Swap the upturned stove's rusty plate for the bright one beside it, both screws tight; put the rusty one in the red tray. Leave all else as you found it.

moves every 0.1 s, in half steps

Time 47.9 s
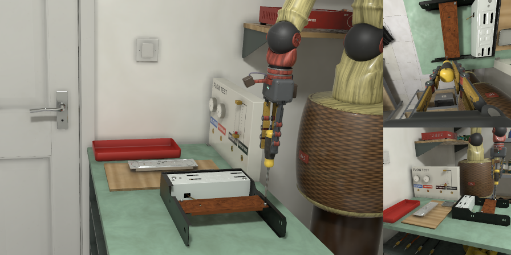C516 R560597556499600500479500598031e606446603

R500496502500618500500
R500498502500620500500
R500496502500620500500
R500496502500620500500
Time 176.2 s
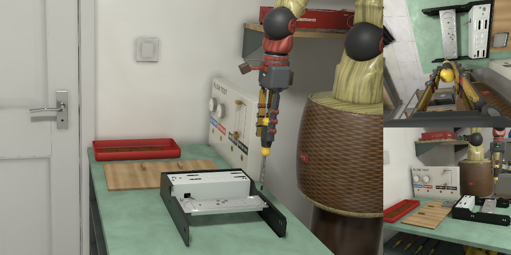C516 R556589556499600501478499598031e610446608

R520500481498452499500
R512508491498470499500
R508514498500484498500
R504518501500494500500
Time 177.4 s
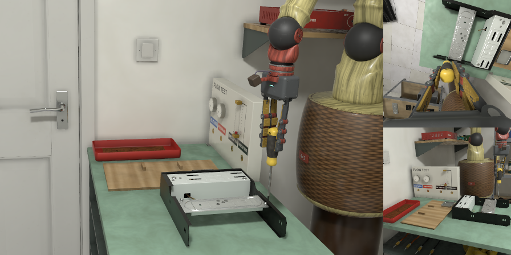C516 R560595552500600500448500585031e609448604

hold
hold
hold
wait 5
R501496504500514500500
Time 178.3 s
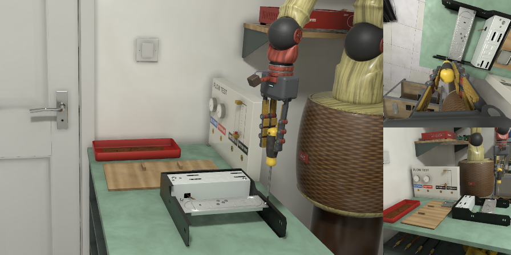C516 R560595552500600500448500585031e609449604

R501498506500528500500
R502498508500546500500
R502500510500560500500
R500500510500576500500
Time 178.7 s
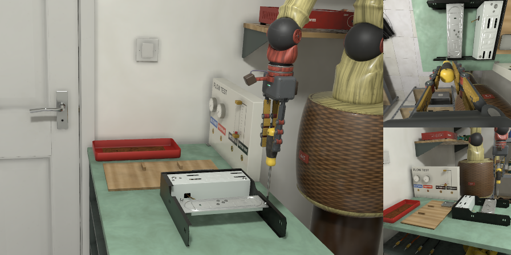C516 R560595553500600500477500597031e609449604

R501502512502588500500
R501502512502592500500
R500502510502590500500
R502500510502578500500
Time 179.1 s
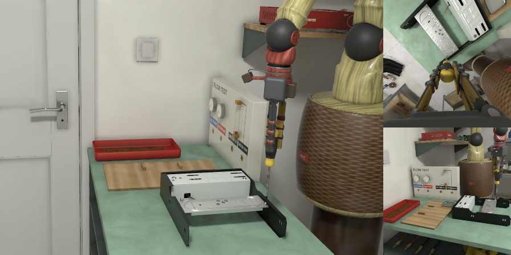C516 R560596554501600501540499592031e608449604

R502500510502562500500
R502500508500544502500
R501504506500528502500
R503508503500514500500
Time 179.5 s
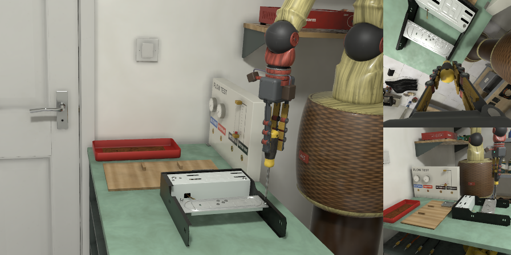C516 R560597555501600501569498572031e607449604

R503512503500514500500
R501508504500550500500
R501506504500594500500
R501506504500618500500
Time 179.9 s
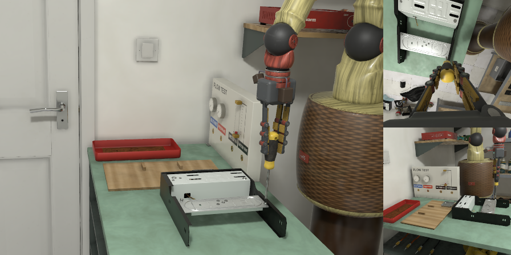C516 R560599555502600500591498542031e606450604

R501506504500622500500
R503506503500622502500
R503506505500622502500
R503506505500622502500
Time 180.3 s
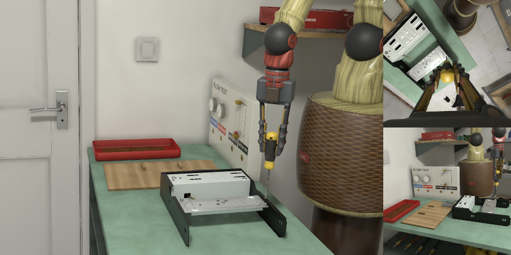C516 R560599555502600499590498456031e606449604

R503506505500624502500
R503506503500624502500
R503506505500622500500
R503506505500622500500
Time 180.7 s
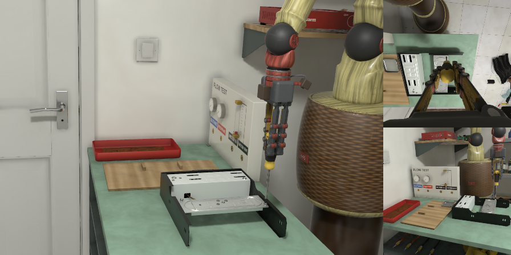C516 R559599555500600498522498403031e607449604

R503506505500622502500
R505506503500622502500
R503506503500622502500
R503506503500624500500
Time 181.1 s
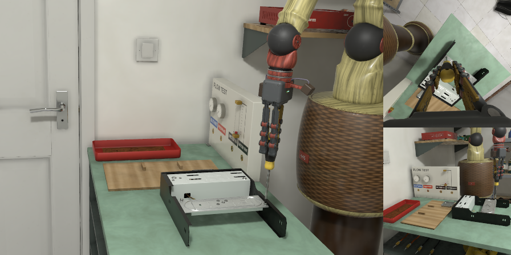C516 R560599555498600499438498421031e607449604

R503506505500624500500
R503506505500622500500
R503506505500622500500
R503506503500622500500
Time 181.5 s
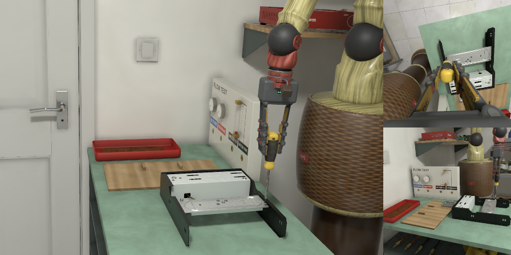C516 R559599555498600500400498499031e607449603

R503506503500614502500
R503506503500574502500
Re511520510
R503504505498506500500
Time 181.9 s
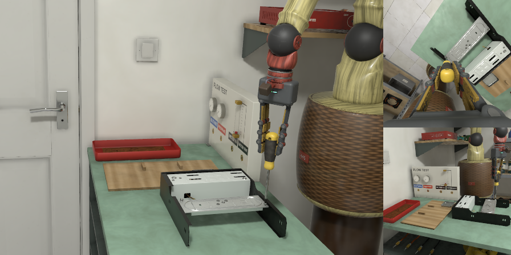C516 R560599555499600502414498551031e607450603

Re505518505
hold
hold
hold
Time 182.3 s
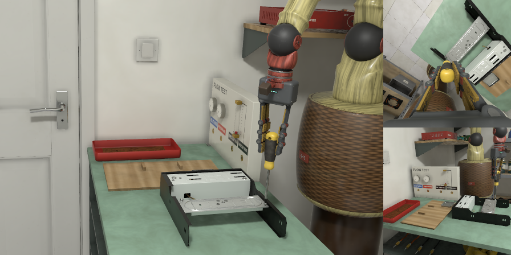C516 R560599555499600501414498552031e608450604

hold
R503494503500498500500
R503484503500490500500
R501482504500452500500
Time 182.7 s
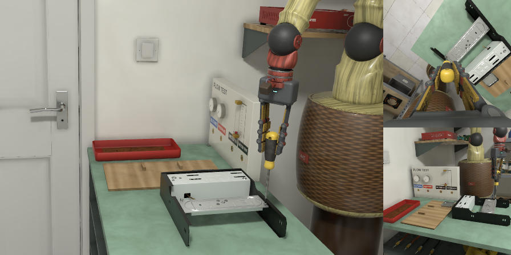C516 R560599555498600501414498551031e609450605

R500488502500408500500
R503496503500386500500
R502496501500382500500e498504500
R500496502500382500500
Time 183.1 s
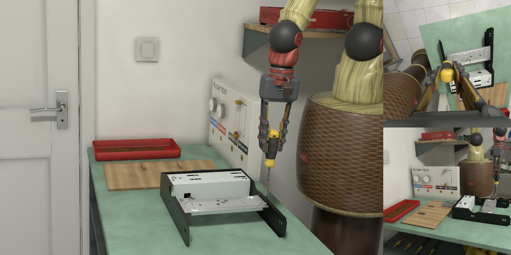C516 R560597555498600500403498477031e610449606

R501496504500380498500
R501496504500380498500
R501498504500380500500
R503498503500382500500
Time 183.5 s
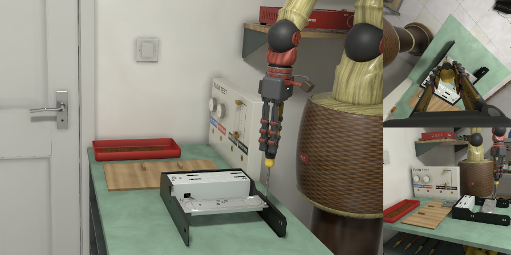C516 R560597555499600498455498411031e609449606

R503496503500382500500
R501496504500380500500
R501496504500380500500
R500496502500380500500
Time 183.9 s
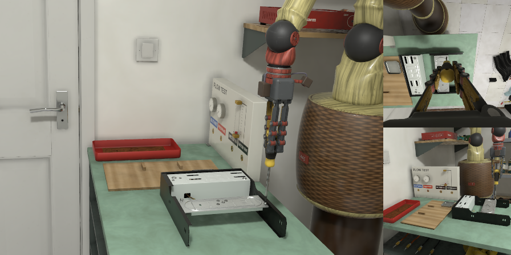C516 R560597556500600498529498404031e609449606

R500496502500380500500
R500496502500380500500
R502496501500380500500
R502496501500380500500
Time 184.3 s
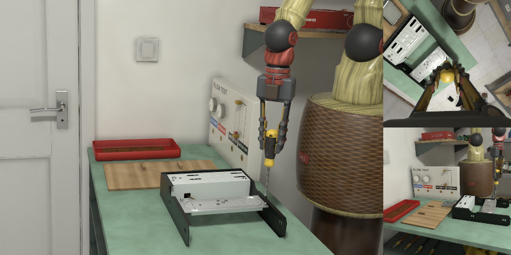C516 R559597555502600499596498471031e608449605

R503496503500382500500
R501496504500382500500
R501496504500380500500
R502496501500380500500
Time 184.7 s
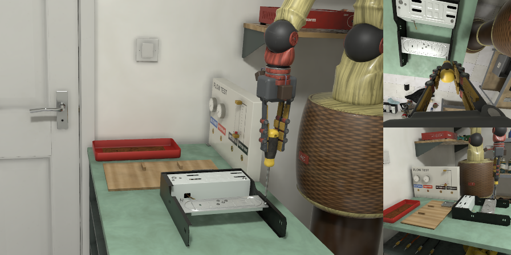C516 R560597556502600501589498545031e608449605

R502498501500388500500
R503508503500430500500
R501516504500482500500
R501512504498544500500
